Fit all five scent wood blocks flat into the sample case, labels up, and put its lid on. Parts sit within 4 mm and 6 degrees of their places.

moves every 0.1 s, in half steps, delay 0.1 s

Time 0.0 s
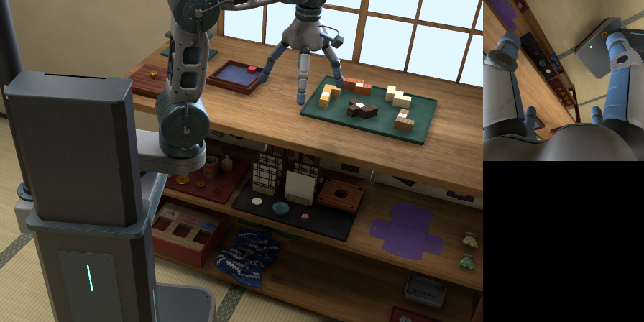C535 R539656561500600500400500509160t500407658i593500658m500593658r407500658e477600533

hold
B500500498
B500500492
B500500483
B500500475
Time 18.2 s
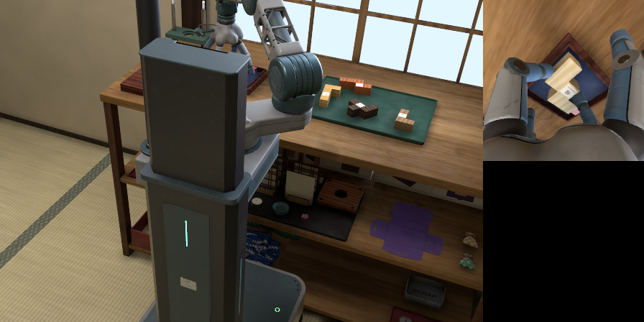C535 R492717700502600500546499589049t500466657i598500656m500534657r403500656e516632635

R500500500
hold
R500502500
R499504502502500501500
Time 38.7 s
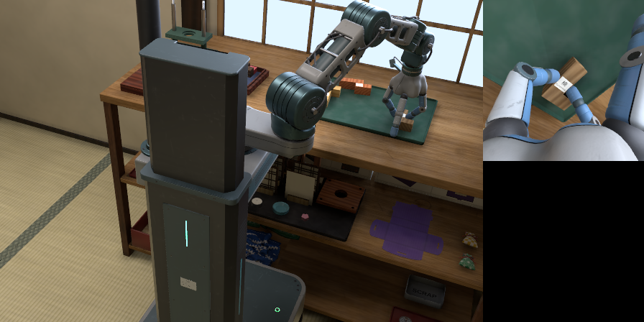C535 R632724636505599509590500457022t500479656i618500643m500520656r383500644e579630587

R500476500i493500505r507500505
R500470500i493500505r507500505
R500470500i493500505r507500505
R500480500i493500505r507500504
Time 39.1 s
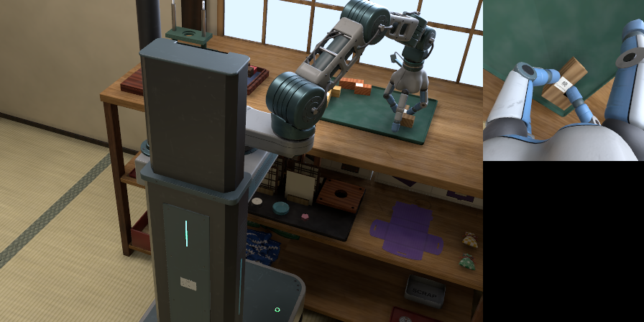C535 R632719636505599509590500457021t500479656i610500649m500519655r391500650e578628587

Ri494500504r506500503
hold
Ri500500499r505500503
R499496502i501500499r505500502
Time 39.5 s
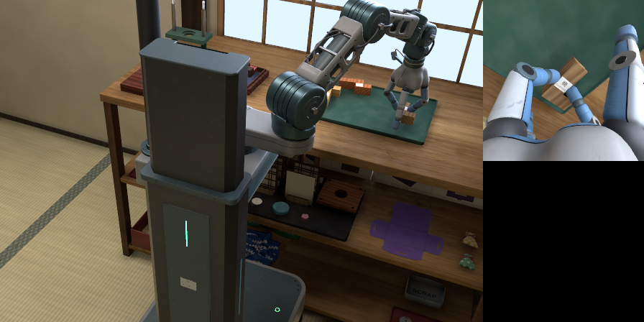C535 R632718636505599509590500457021t500479656i604500653m500519655r398500654e578627586

R493482503500498500500i500500499
R484466506500496500500i496500502
R458460516500486500500
R434464528499478502500i494500503e463476497
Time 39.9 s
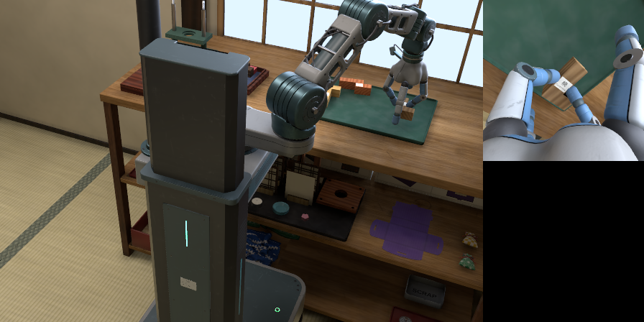C535 R630713637505599510591500460021t500479656i603500653m500519655r403500656e576625586

R414476537499470502500e458480501
R403488539500468500500e455480504
R399496541500466500500
R398498543499466502500
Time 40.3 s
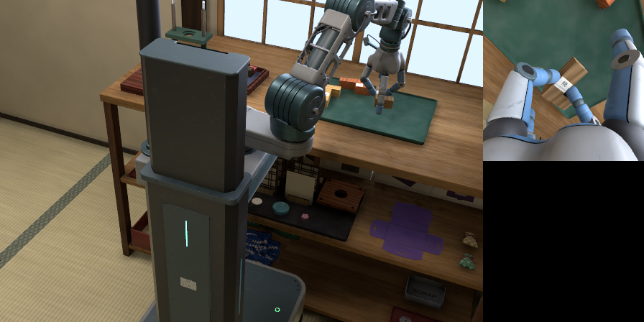C535 R611709645503599510598499481021t500479656i598500656m500519655r403500656e568620586

R398500543499466502500
R399500541499464502500
R399498541500464500500
R398500543498466499500e462496518
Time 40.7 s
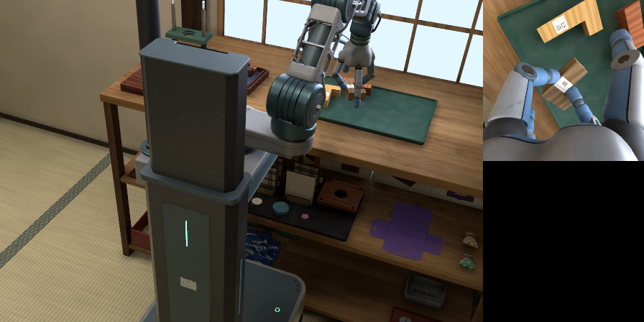C535 R589708654500600510600500507021t500479656i598500656m500519655r403500656e559616589

R398500543497466501500e464498522
R398500543499466502500e467500524
R399500541499466502500e467498521
R399500541500466500500
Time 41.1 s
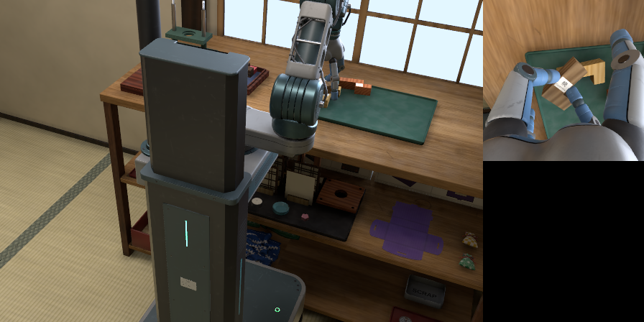C535 R567709663498600509595499531021t500479656i598500656m500519655r403500656e551615593

R398500543500466500500
R399500541500466500500
R399500541500464500500
R399498541500464500500
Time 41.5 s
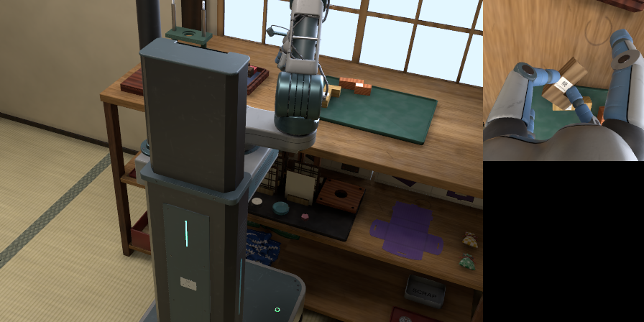C535 R546709672496600508584499555021t500479656i598500656m500519655r403500656e544615600

R398500543499466502500e468514541
R398500543500466500500e464518543
R399500541500466500500e463518545
R400504542500466500500
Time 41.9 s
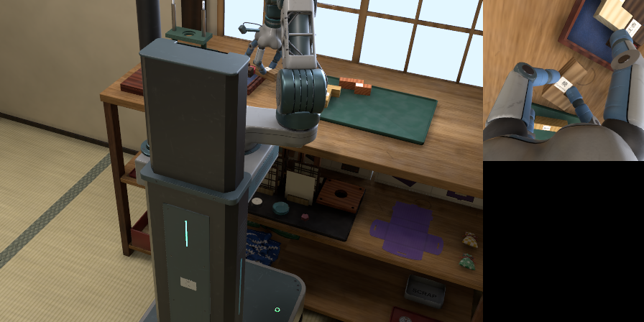C535 R524709681494600506567499574021t500479656i598500656m500519655r403500656e536618609

R407510539502468501500
R419516533502472501500
R442522522500482500500
R467524514500490500500
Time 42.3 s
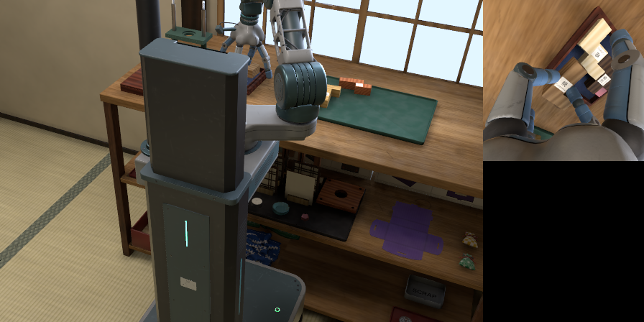C535 R505711688493600504549499587021t500479656i598500656m500519655r403500656e529622619

R486516507
R497506501502498501500
hold
hold
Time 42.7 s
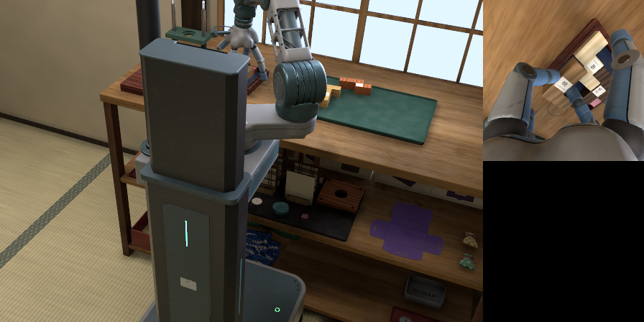C535 R502714690493600504546499589021t500479656i598500656m500519655r403500656e526624623

R502500501
R502504501501502498500
R501508498
R501510498
R501512503
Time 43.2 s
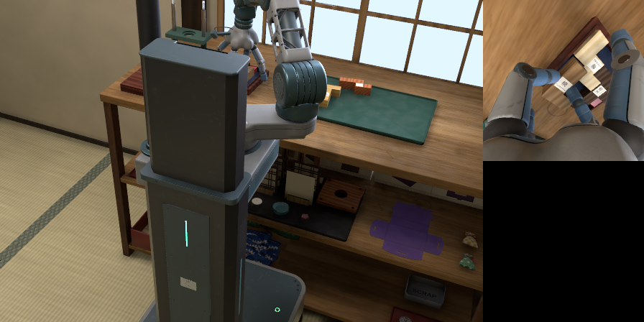C535 R502715690494600505547499588021t500479656i598500656m500519655r403500656e526624622

R499514504
R498514503
R499512502
R500510500
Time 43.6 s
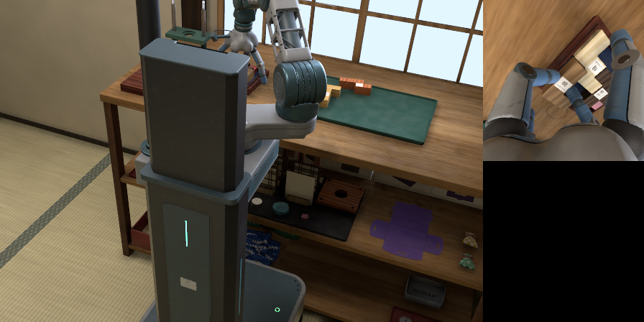C535 R502718690494600505547499588021t500479656i598500656m500519655r403500656e526625624

R500510500
R501512498
R502514497
R502514497
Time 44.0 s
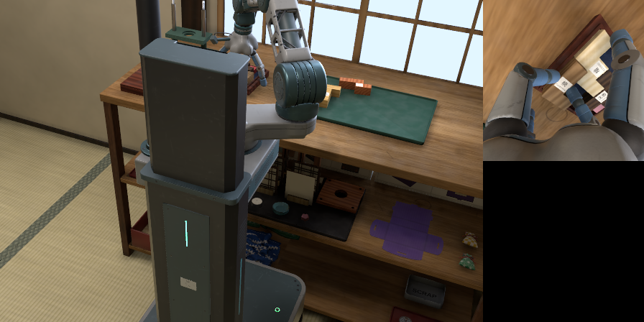C535 R502720690494600505547499588021t500479656i598500656m500519655r403500656e526626624

R499512497
R499508497
hold
hold
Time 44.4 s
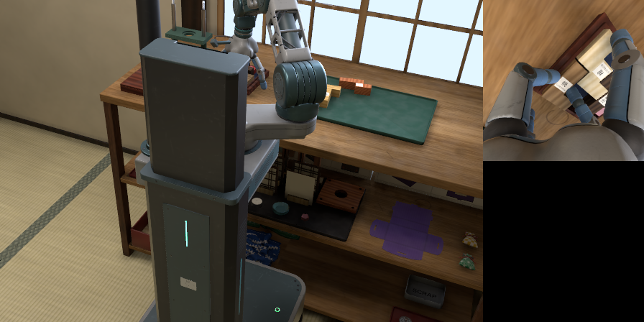C535 R502722690493600505547498588021t500479655i598500655m500519656r403500656e526626624

hold
Rt500506498m500489495
Rt500499500i499500500m500499500
Rt500498500i499500500m500502500
Rt500497500i499500500m500503500
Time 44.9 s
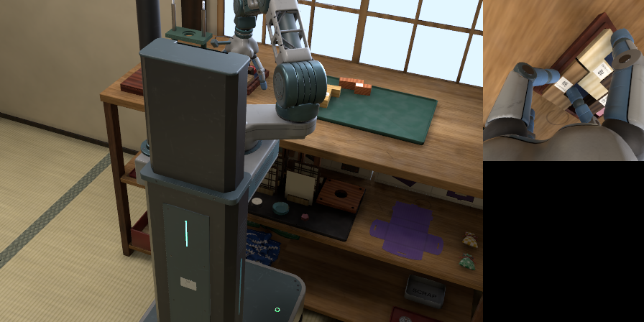C535 R502723690493600506547498588024t500478656i599500655m500521656r403500656e526626624

Ri500500501
Ri501500500m500502500r498500499
Ri501500500
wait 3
R499482502e500500493
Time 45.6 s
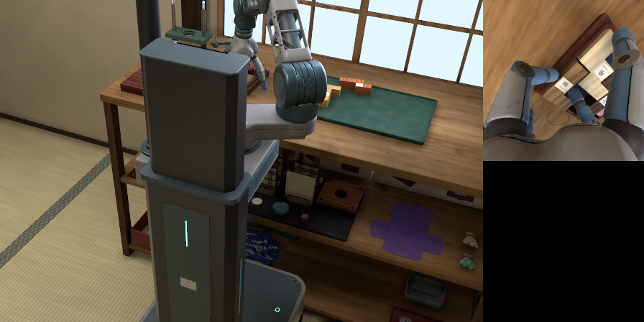C535 R502723690493600505547499588029t500476656i600500655m500524656r401500655e526626624

R502460501498498499500t500498501i524500483m500502501r475500483
R519442496498488499500t500501500i522500485m500496499r476500485
R540436493498474499500t500507498i513500491m500488495r486500491
R561452487498460499500t500501500i508500494m500498499r492500494
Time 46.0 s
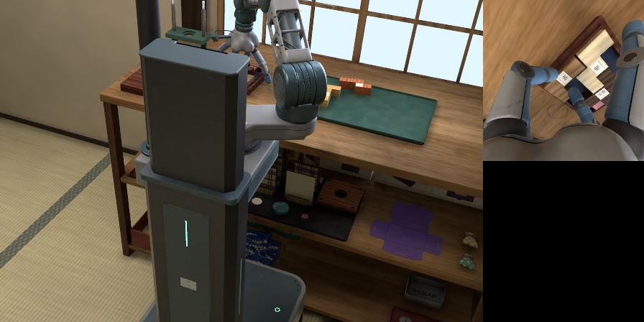C535 R504716689493600505544499590030t500475656i616500645m500524657r384500645e527624622

R575474485499450497500t500505498i500500501m500491496r501500500
R580490483499446497500t500496502i505500496m500507503r495500496
R580498483499446497500m500506503
R579500482498446496500m500508504e528504483
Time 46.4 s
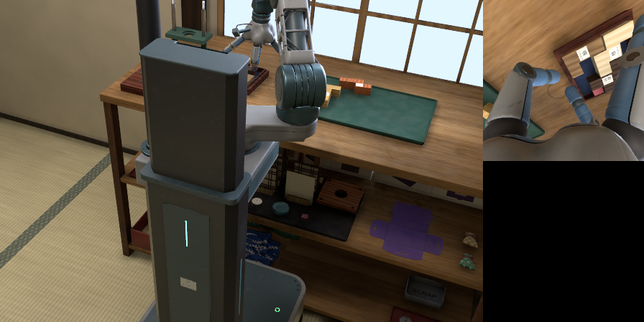C535 R518709686494600502511499599018t500479655i621500641m500517654r379500641e534621618

R581500482498446496500
R579500482499446497500
R580500483499446497500
R579500482501446496500
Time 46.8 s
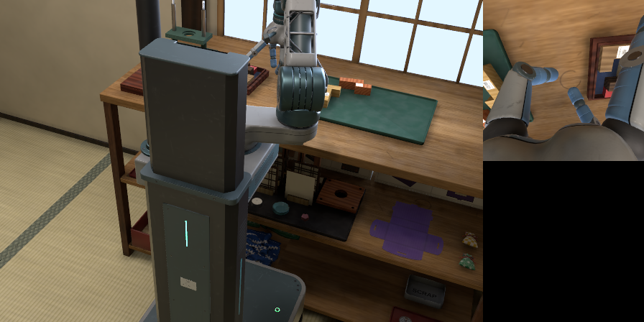C535 R536709682495600499471499596030t500475657i624500638m500524657r376500638e540621615

R580500481502446497500
R579500482502446497500
R580500483502446497500e528506487
R580500483502446497500e528508487
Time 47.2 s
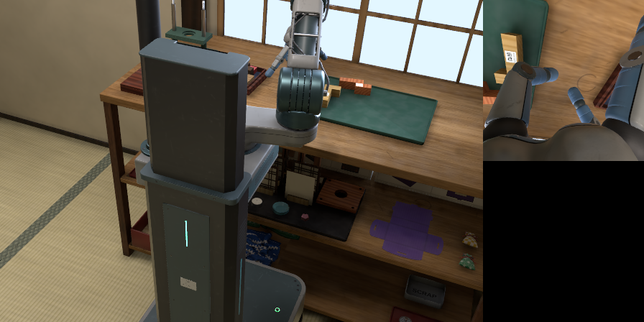C535 R553709679497600499435499576030t500475657i624500638m500524657r376500638e546621611

R579502482501446498500e529510488
R573506483501450498500
R565514485502456497500
R548520489502466497500
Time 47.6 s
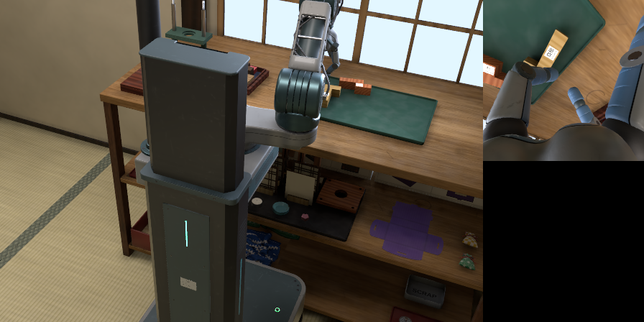C535 R571710675499600499409499542030t500475657i624500638m500524657r376500638e554623609

R532524492501478498500
R514516497
hold
hold
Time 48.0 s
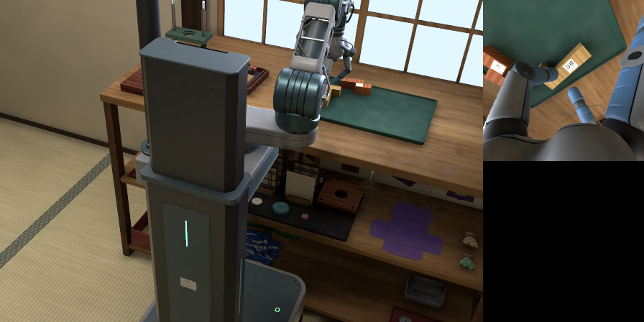C535 R577713673499600500404499529030t500475657i624500638m500524657r376500638e556624609

hold
hold
R500512500
R500524500
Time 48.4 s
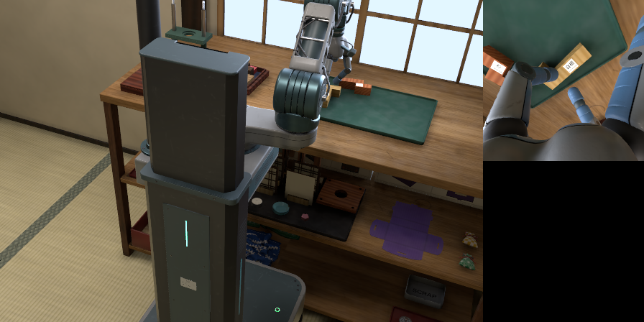C535 R577713673500600500404500529030t500475657i624500638m500524657r376500638e555624609

R500528500
R500526500m500499500
R500524500t500503499i499500501m500494498r501500501
R500522500t500499500i500500499m500499500
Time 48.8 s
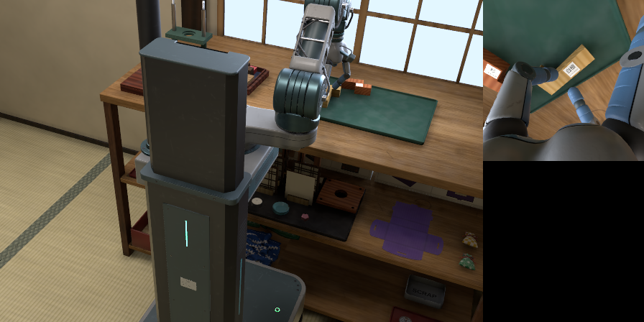C535 R577719673500600500404500529030t500475657i624500638m500524657r376500638e556626610

R500512500t500504499i499500501m500494498
Rt500500501i501500499m500502501
Rr500500499
R500500500t500503501m500497501
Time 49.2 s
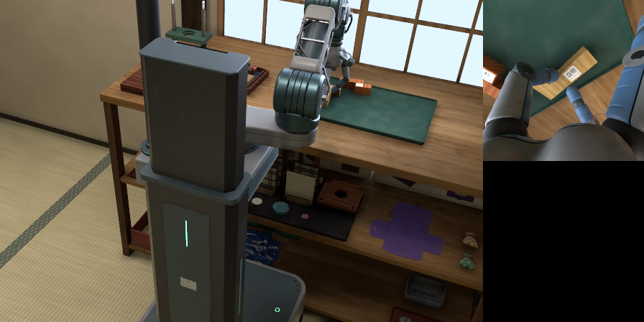C535 R577721673500600500404500529023t500478657i624500638m500520656r376500639e556627611

Rt500505500r499500499
Rt500505500
Rt500505500m500495500
Rt500501500m500495500
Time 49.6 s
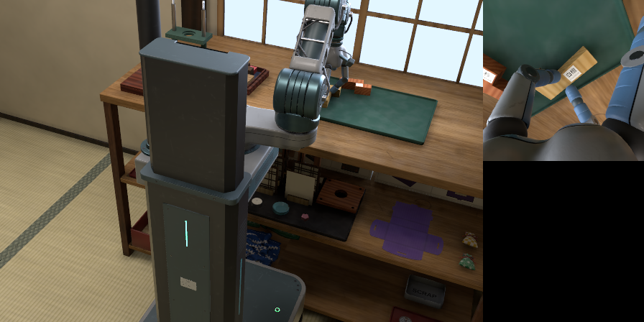C535 R577721673500600500404500529018t500481658i625500638m500518657r376500638e556627611

Rt500501500m500499500
Rt500508496i498500502m500490495r503500502
Rt500509496i496500504m500489494r506500505
Rt500508496i494500505m500489494r507500506
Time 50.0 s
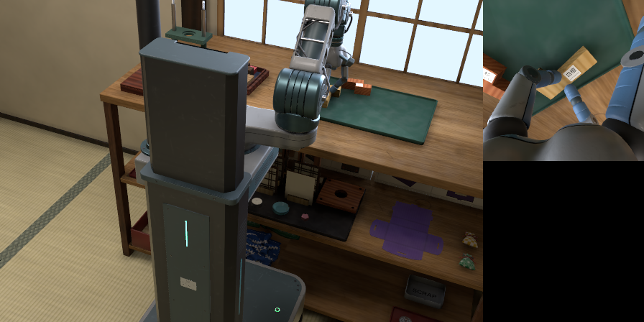C535 R577721673500600500404500529012t500484657i624500638m500515657r376500638e556627611

R500500500t500507497i494500505m500490495
R500498500t500508496i495500504m500489494r506500505
R500488500i493500505m500488493r507500505
R500478500t500509495i493500505m500486492r507500505
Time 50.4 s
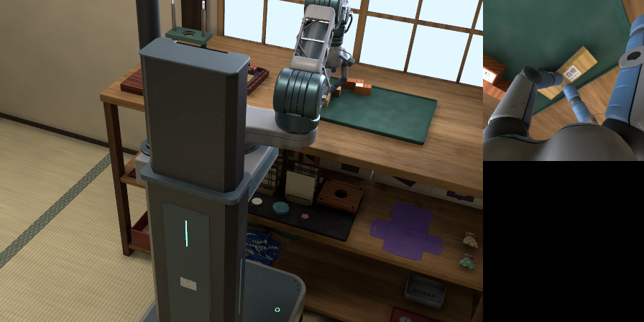C535 R577721673500600500404500529008t500486656i618500643m500513656r383500644e556627611

R500470500t500510495i493500505m500485492r507500505
R500470500i493500505m500484491r507500505
R500480500t500511494i493500504m500483490r506500504
Rt500512494i495500503m500482489
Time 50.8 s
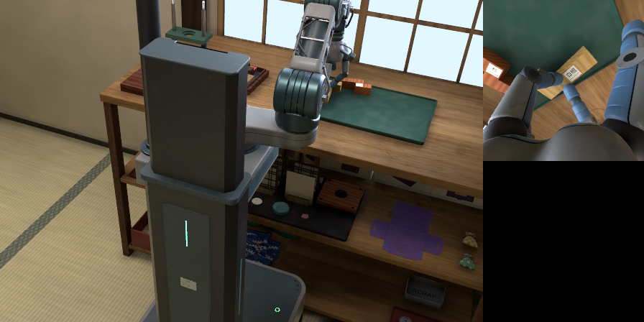C535 R577716673500600500404500529008t500486656i610500649m500513656r391500650e556625609

Rt500513493i496500502m500480488
Ri495500503m500479487r502500501
R499496502
R489484505t500514492i495500503r503500502
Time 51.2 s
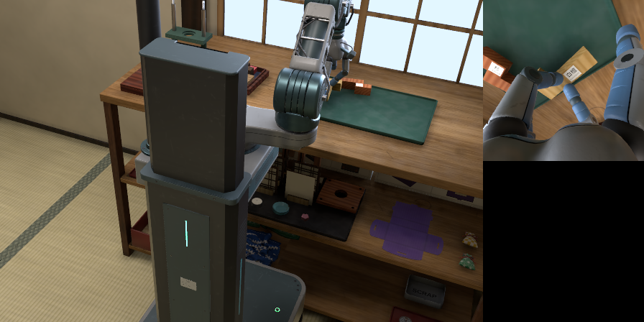C535 R577715673500600500404500529008t500486656i604500653m500513656r395500652e556624609

R479472510e490498501
R454468522500502500500
R431474536500504500500
R413484545500504500500r499500499
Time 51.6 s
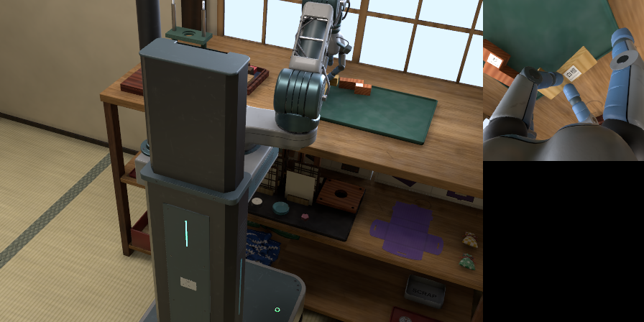C535 R572710676500600500405500530008t500486656i600500655m500513656r398500654e553623609

R405494550500504500500
R402498550500506500500
R400500549500506500500r502500501e461514541
R400500549502504501500e461518541
